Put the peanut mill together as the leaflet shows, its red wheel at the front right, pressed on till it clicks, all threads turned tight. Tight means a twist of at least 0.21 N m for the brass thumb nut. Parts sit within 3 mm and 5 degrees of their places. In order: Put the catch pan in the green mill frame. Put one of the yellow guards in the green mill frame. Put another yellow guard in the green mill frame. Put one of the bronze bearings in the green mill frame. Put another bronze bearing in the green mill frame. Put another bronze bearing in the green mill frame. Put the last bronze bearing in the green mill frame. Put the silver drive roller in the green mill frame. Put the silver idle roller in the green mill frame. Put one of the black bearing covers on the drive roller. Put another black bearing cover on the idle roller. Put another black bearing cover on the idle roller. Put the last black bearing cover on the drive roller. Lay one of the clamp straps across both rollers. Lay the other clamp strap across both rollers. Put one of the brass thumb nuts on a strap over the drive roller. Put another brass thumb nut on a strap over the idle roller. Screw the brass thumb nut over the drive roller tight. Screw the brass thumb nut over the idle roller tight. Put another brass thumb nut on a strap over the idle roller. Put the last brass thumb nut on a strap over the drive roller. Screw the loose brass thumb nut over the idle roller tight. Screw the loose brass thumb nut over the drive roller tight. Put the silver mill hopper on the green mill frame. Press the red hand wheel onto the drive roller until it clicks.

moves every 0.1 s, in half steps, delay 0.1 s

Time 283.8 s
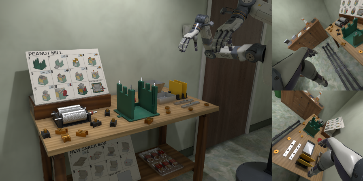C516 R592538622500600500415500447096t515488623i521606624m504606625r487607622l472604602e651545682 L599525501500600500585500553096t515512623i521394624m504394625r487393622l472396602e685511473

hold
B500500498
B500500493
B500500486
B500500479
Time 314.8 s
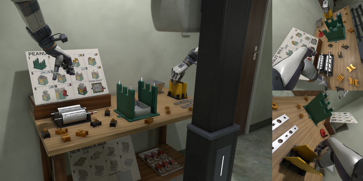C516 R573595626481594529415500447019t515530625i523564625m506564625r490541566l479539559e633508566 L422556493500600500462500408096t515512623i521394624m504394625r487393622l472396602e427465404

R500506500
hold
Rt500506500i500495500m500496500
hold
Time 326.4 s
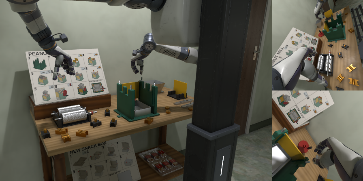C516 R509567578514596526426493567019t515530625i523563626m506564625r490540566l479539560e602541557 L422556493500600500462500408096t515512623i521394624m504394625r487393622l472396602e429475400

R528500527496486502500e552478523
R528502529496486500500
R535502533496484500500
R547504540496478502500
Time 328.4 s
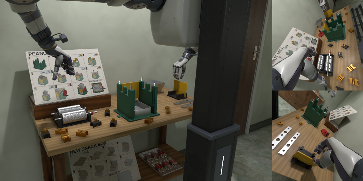C516 R581587632499600500415499448019t515530625i523563626m506564625r490540566l479539560e622513576 L421556493500600500462500408096t515512623i521394624m504394625r487393622l472396602e429475399

R503502503
hold
hold
R502512499
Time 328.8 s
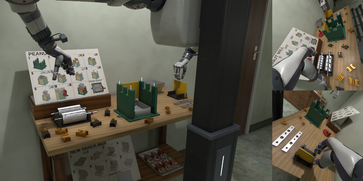C516 R582588632500600500415500447019t515530625i523563626m506564625r490540566l479539560e621513577 L421556493500600500462500408096t515512623i521394624m504394625r487393622l472396602e429475399

R501524497
R501534497500502500500
R500538500
R500538500
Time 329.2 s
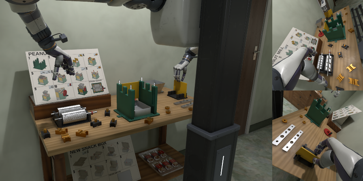C516 R582594632500600500415500447019t515530625i523563626m506564625r490540566l479539560e617515576 L421556493500600500462500408096t515512623i521394624m504394625r487393622l472396602e429475399

R498530501
R500518500
hold
hold
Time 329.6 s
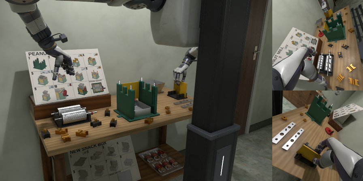C516 R582598632500600500415500447019t515530625i523563626m506564625r490540566l479539560e613516577 L421556493500600500462500408096t515512623i521394624m504394625r487393622l472396602e429475399

Rt500506500i500494500m500495500
hold
Rt500506500i500494500m500495500
Rt500505500i500494500m500495500
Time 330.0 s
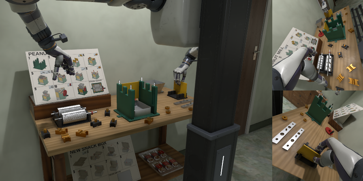C516 R582598632500600500415500447008t515535625i524558626m506559625r490540566l479539560e613516577 L421556493500600500462500408096t515512623i521394624m504394625r487393622l472396602e429475399

Rt500505500i500494500m500495500
Rt500505500i500494500m500495500
R500496500t500501500i500498499m500495500
R501482502t501510496i499494497m500497498r500500499l500500499
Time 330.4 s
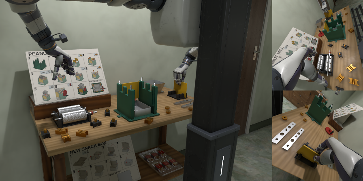C516 R582598632500600500415500447001t515538625i524554627m506554626r490540566l479539560e613516577 L421556493500600500462500408096t515512623i521394624m504394625r487393622l472396602e429475399

R500468500t503526488i496486494m499490494r500500497l501501498
R500458500t506541477i495482491m499485490l501500497
R500458500t507543474i495481489m499484490r500500497l501501497
R500472500t507543475i495479489m499483490r500500497
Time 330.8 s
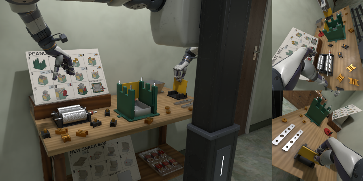C516 R582591632500600500415500447000t514539624i524552626m504552624r490540564l479539557e618515576 L421556493500600500462500408096t515512623i521394624m504394625r487393622l472396602e429475399

Rr500500497l500500498
Rt507541476r500500497l500500498
R500500500t506540476i494477488m498482489r500500497l500500498
hold
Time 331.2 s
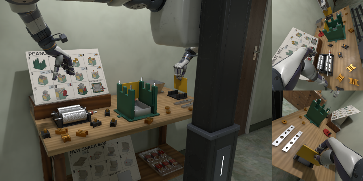C516 R582589632500600500415500447000t515541624i523553626m507553625r490540560l479540555e621514576 L421556493500600500462500408096t515512623i521394624m504394625r487393622l472396602e429475399

Rr500501497l500501498
R497494493500496500500
R487488482500492500500e523492496
R475474463500486500500m498481488r500501499l500501499
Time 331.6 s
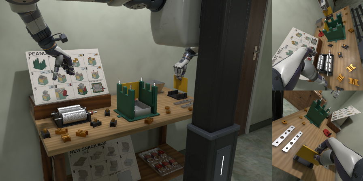C516 R581588631500600500416500445000t515540624i524552626m507553625r490541557l478541552e623513576 L421556493500600500462500408096t515512623i521394624m504394625r487393622l472396602e429476399

R462460445498478501500
R451448426498470501500
R441438413498464501500r499501499
R435434404496462502500
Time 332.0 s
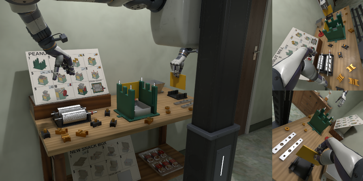C516 R573580620500600500426500433000t515540624i524552626m506553625r490541557l478542552e629511574 L422556493500600500462500408096t515512623i521394624m504394625r487393622l472396602e429476399

R432432403496460502500
R432432403496460502500e495486509
R432430403496460502500
R433430401496460500500
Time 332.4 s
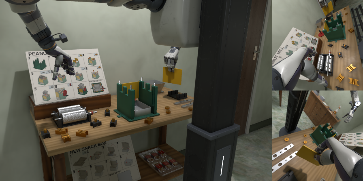C516 R560567600500600499447499415000t515540624i524552626m506553625r490542556l478542551e632509574 L421556493500600500462500408096t515512623i521394624m504394625r487393622l472396602e429476399

R431434402496460500500
R429436401496460500500
R428440399496460502500
R429446396498458501500e426506520
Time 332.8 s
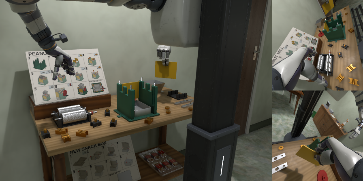C516 R544552578501600497476497403000t515540624i524552626m506553625r490542556l478542551e621509578 L421556493500600500462500408096t515512623i521394624m504394625r487393622l472396602e429475399

R430454398497460499500e414506519
R436462408497464499500
R448472423497470499500
R461482443497478499500
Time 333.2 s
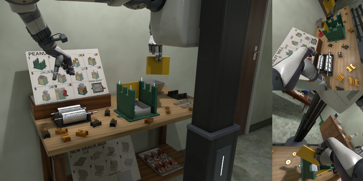C516 R533545561502600496499496400000t515540624i524552626m506553625r490542556l478542551e609510581 L421556493500600500462500408096t515512623i521394624m504394625r487393622l472396602e429476399

R469488457497484499500
R475490465498488501500
R478492466498488501500e466496502
R473492460498484501500e459482507
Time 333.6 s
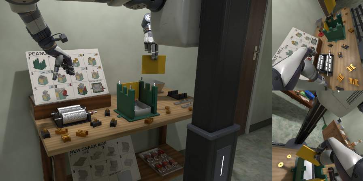C516 R526542552503600496511495401000t515540624i524552626m506553625r490542556l478542551e598512581 L421556493500600500462500408096t515512623i521394624m504394625r487393622l472396602e429475399

R464492448498480501500e442478507
R452498432498470501500e417490496
R442512416497458499500e390490486
R449534426499454498500e396494479
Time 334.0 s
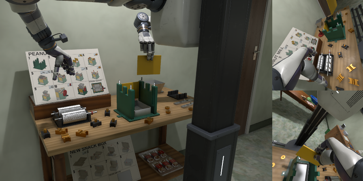C516 R517542539504600495532494405000t515540624i524552626m506553625r490542556l478542551e581508581 L422556493499600500462500408096t515512623i521394624m504394625r487393622l472396602e429476399

R469560457499458498500e428494482
R492568486498472501500e467498491
R503556501498486501500e489502494
R503534503500494500500i493476487r500501500l500500499
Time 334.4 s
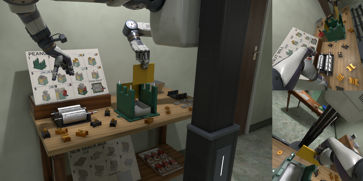C516 R513553533506600495551493414000t515540624i524552626m506553625r490542556l478542551e571508579 L421556492500600500462500408096t515512623i521394624m504394625r487393622l472396602e429476399

R501516502500498500500
R499504498
hold
hold
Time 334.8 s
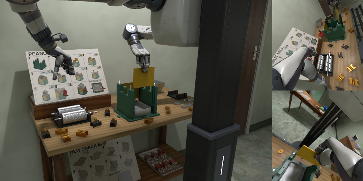C516 R513556533506600495552493415000t515540624i524552626m506553625r490543556l478542551e570509578 L421556493500600500462500408096t515512623i521394624m504394625r487393622l472396602e429475400

R501500502499502498500
R502504504498504496500
R499512503
R498520501
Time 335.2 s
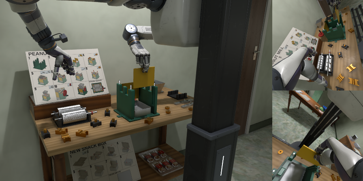C516 R513556533508600495550491414000t515540624i524552626m506553625r490543556l478542551e570509578 L422556493500600500462500408096t515512623i521394624m504394625r487393622l472396602e429475400

R500524500
R500524500
R500516500
hold
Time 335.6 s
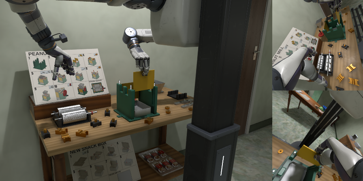C516 R513561533508600495550491414000t515540624i524552626m506553625r490543556l478542551e571511577 L421556493500600500462500408096t515512623i521394624m504394625r487393622l472396602e429475400

hold
hold
R500512500
R500528500
R500546500
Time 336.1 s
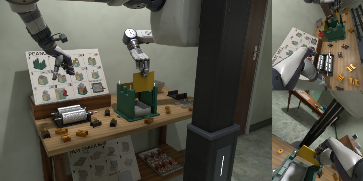C516 R513564533508600495550491414000t515540624i524552626m506553625r490543556l478542551e571512576 L421556493500600500462500408096t515512623i521394624m504394625r487393622l472396602e429475400

R500556500
R500564500
R500562500
R502554499e498516490
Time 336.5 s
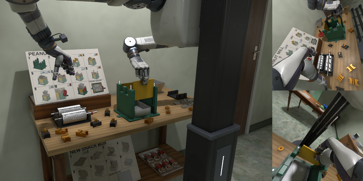C516 R513575533508600494550491414000t515540624i524552626m506553625r490543556l478542551e571516574 L421556493500600500462500408096t515512623i521394624m504394625r487393622l472396602e429475400

R500546500
R500534500
R500528500t505531484i495481491m499485491
Rt501511496i498493497m500495497
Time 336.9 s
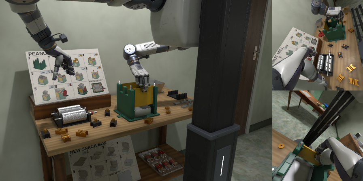C516 R513584533508600494550491414000t515540624i524552626m506553625r490543556l478542551e570520571 L421556493500600500462500408096t515512623i521394624m504394625r487393622l472396602e429475399

Rt500499500i500501500m500501500
Rt500497500i500503500m499503500
R500498500t500496500i500505500m500505500
R500484500t500492500i500512500m500508500r500499502l501499504
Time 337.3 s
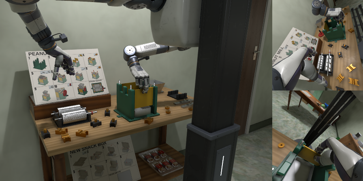C516 R513584533508600495550491414003t515537624i524555626m506556625r490543556l478542551e570520571 L421556493500600500462500408096t515512623i521394624m504394625r487393622l472396602e429475399

R500468500500504500500t500494500i500507499m500506500r500498506l500499503
R502456499499514503500t500485500i500515499m500515500r500499505l501498506
R507458497500528504500t500486500i500513499m500514500l500499503
R513464494501546506500i500511500r500500502l500500503
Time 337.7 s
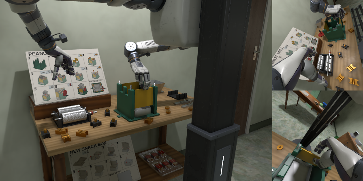C516 R513577533505600494542492410033t515523624i524571625m506571625r490541561l478540556e574518574 L421556493500600500462500408096t515512623i521394624m504394625r487393622l472396602e429475399

R516472491501560508500r500500502l500500502e587500522
R517480490500568511500r500500502e598502517
R517486488500570511500r500500502l501500502
R515496489502570510500r500500502
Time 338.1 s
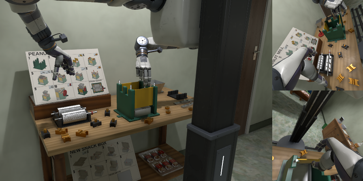C516 R516573531497600495500495400043t515518624i524576625m506575625r490541564l478540558e592519577 L422556493500600500462500408096t515512623i521394624m504394625r487393622l472396602e429476399

R512502488503570507500l501500501
R510508484506570508500r500499501
R510514482506570508500
R510518482505566506500r500499501
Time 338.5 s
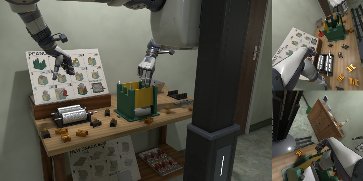C516 R518574529490600502453498412043t515518624i524576625m506575625r490541566l479540559e609521575 L421556493500600500462500408096t515512623i521394624m504394625r487393622l472396602e429476399

R509518485505558506500
R506516489504544505500
R502512490503534503500
R501512493503528503500
